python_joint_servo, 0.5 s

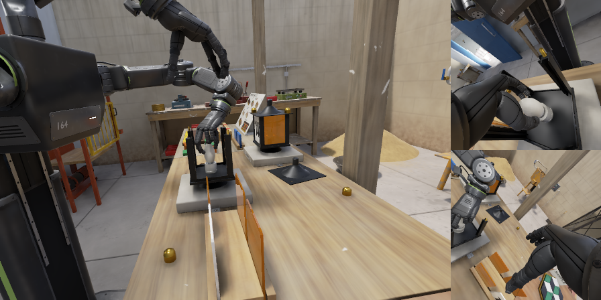R joints 129 51 -105 121 92 -65 47, 462 -120 363, 0 0 -100, 90 43 0, 81, tips 13 -10 103, 18 89 104, 3 90 105, -11 90 102, -24 88 86. L joints 95 39 -107 94 132 -72 -90, 441 108 154, 0 0 -100, 69 73 0, 43, tips 13 -12 104, 20 -67 105, 6 -67 105, -8 -33 53, -18 -33 49. Torso joints 698. Base. Camera 529 -568 339, -5 96 -28, 100 3 -8
right.servo_j([2.259, 0.894, -1.832, 2.119, 1.613, -1.130, 0.825])
right.gripper.move(0.081)
right.move_thumb(0.013, -0.010, 0.103)
right.move_index(0.018, 0.089, 0.104)
right.move_middle(0.003, 0.090, 0.105)
right.move_ring(-0.011, 0.090, 0.102)
right.move_little(-0.024, 0.088, 0.086)
left.servo_j([1.664, 0.684, -1.876, 1.647, 2.297, -1.256, -1.578])
left.gripper.move(0.043)
left.move_thumb(0.013, -0.012, 0.104)
left.move_index(0.020, -0.067, 0.105)
left.move_middle(0.006, -0.067, 0.105)
left.move_ring(-0.008, -0.033, 0.053)
left.move_little(-0.018, -0.033, 0.049)
torso.move(0.698)
base.move(0.000, 0.000, 0.000)

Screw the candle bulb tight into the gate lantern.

right.servo_j([2.262, 0.895, -1.829, 2.114, 1.620, -1.134, 0.819])
left.servo_j([1.902, 0.869, -2.157, 2.015, 1.963, -0.596, -0.533])
left.move_ring(-0.008, -0.033, 0.054)
left.move_little(-0.018, -0.033, 0.050)
torso.move(0.695)
